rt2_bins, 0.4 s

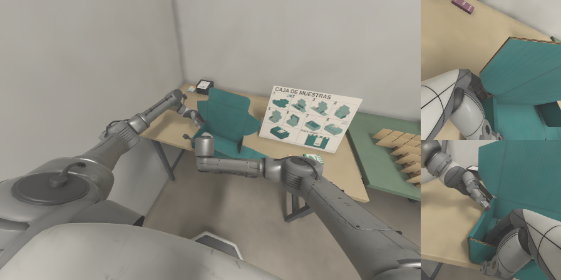R 570 254 821, 6 45 -89, 99 -16 -1, 35, tips 14 25 134, 24 76 135, 6 77 135, -11 77 131. L 696 272 850, -40 -79 -45, -84 13 52, 78, tips 11 -4 134, 25 -99 135, 7 -98 135, -11 -100 131. Base. Camera 129 29 1438, 61 22 -76, 33 -94 0

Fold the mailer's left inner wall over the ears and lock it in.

0 128 128 128 128 128 128 168 128 128 128 128 128 128 128 128 128 128 128 128 129 129 132 128 128 128 72 127 132 128 128 128 128 128 128 128 128 128 128 128 128 128
